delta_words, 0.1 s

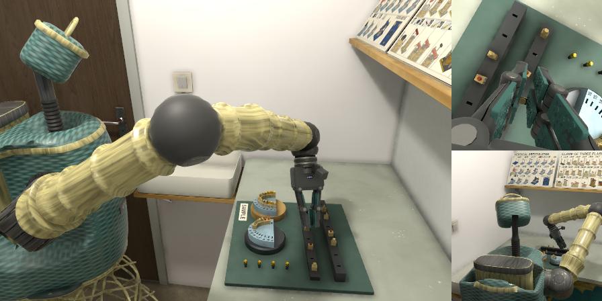R 213 547 748, 3 88 -47, -100 0 -6, 12. Base. Camera 646, -1 40 91, 100 4 0

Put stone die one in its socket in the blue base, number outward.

R left 11 up 22 away 7 ccw 19 close 12
